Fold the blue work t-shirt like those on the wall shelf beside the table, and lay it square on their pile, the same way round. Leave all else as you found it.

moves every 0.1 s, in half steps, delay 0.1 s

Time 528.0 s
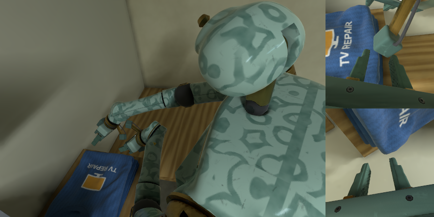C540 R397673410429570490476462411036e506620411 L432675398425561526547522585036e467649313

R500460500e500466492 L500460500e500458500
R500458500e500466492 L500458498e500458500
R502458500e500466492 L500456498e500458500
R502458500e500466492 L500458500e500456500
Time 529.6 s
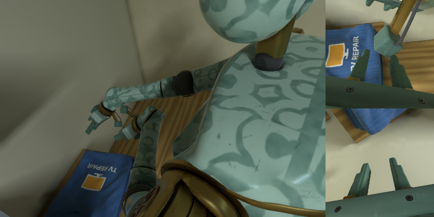C540 R398656410430570490476462411036e510604405 L433657398425561525547522585036e471629312

B469480500
L510496500 B464477500
B461476500
B460476500
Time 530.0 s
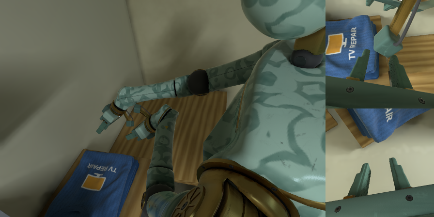C540 R414655409429570490476462411036e527604404 L450657397425561525547522585036e488629311

B462476500
B465478500
B470481500
B476485500
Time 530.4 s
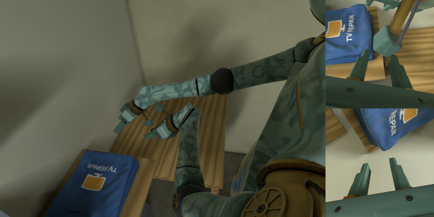C540 R431655407429570490476462411036e541604403 L467657396425561526547522585036e502629310

B484490500
hold
hold
hold
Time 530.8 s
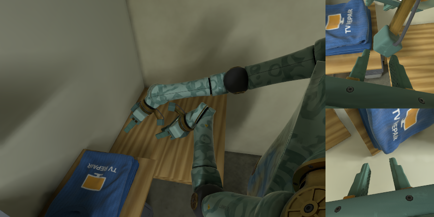C540 R440655407429570490476462411036e549604402 L476656395425561525547523585036e510629309

hold
hold
hold
hold
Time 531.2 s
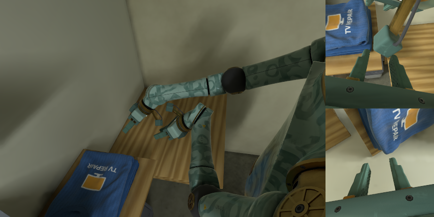C540 R439655407429570490476462411036e549604402 L474657395425561525547522585036e510629309

hold
hold
hold
hold
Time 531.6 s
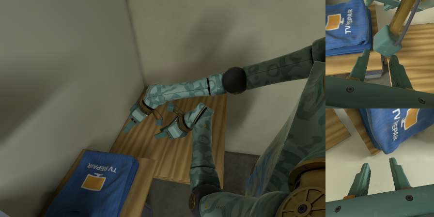C540 R439655407429570490476462411036e549604402 L474657395425561525547522585036e510629309

R516498512500500500513 L502498492500500500512
R528498524500500500525 L500498486500500500524
R535500533 L500500484
R533498533500500500512 L502500484500500500513
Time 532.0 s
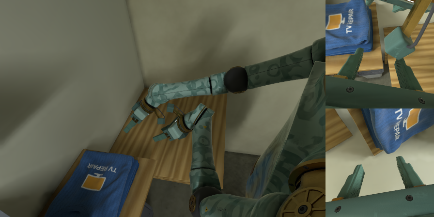C540 R442655409429570490476463411061e552606405 L475657393425561525547522585060e510630308

R535500533 L502500484
R534498531500500500513 L500500482500500500512
R534500531 L498498482
R534500531500500500512 L500498482500500500512
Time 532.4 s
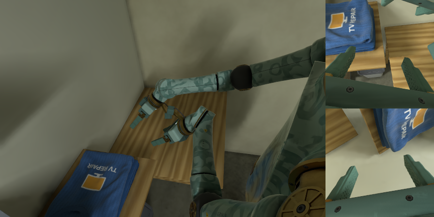C540 R449655416429570490476463410086e559609412 L475657390425561526547522585085e510631305

R533500533 L500500484
R533498533500500500512 L500500484500500500513
R534498531 L500498484
R532500529 L500500484
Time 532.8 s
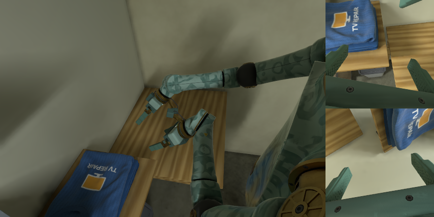C540 R456655423429570490475463411110e566610417 L475657387425561526548522585110e510633302

R520500516 L500500490
hold
R500498500
hold
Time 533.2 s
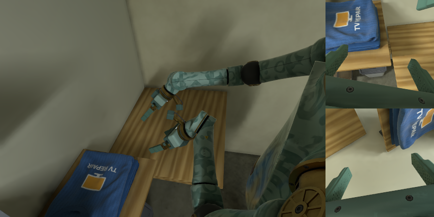C540 R460655427429570490476463411110e571611420 L475657385425561526548522585110e510634300

hold
hold
hold
hold
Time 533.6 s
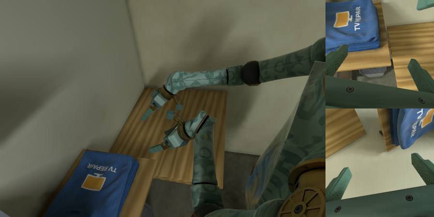C540 R460655427429570490475463411110e570610420 L474657385425561526547522585110e510634300

hold
hold
hold
hold
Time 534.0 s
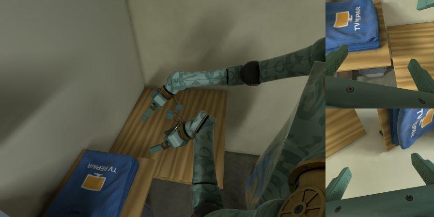C540 R460655427429570490475463411110e570610420 L474657385425561526547522585110e510634300

done
